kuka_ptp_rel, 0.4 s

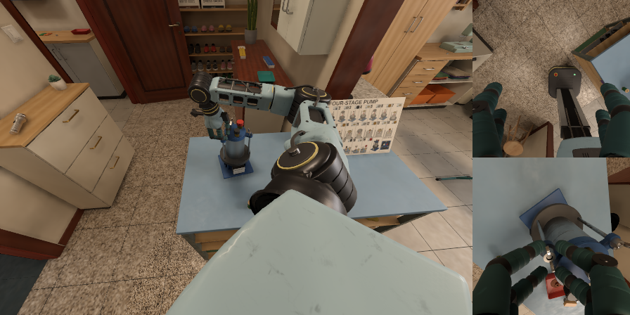R joints 47 77 -45 107 71 -105 99, 414 -446 254, -8 -25 -97, 28 -94 22, 10, tips 19 -14 132, 19 12 131, -19 12 131, -19 -13 131. L joints 153 30 -127 82 -40 101 -51, 441 182 560, 0 0 -100, 0 -100 0, 112, tips 19 66 131, 19 -66 131, -19 -66 131, -19 66 131. Torso joints 800. Base. Head -57 50. Camera 95 -65 696, 35 -54 -77, -83 -55 0

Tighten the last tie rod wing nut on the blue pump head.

R: PTP_REL {A1 -0.49, A2 -0.44, A3 2.14, A4 -0.13, A5 0.14, A6 -1.76, A7 33.01}
R: GRIP(7.3)
R: SET_thumb({thumb_x 1.1, thumb_y 0.8, thumb_z -1.2})
L: PTP_REL {A1 0.10, A2 0.10, A3 0.00, A4 0.18, A5 0.00, A6 -0.03, A7 0.07}
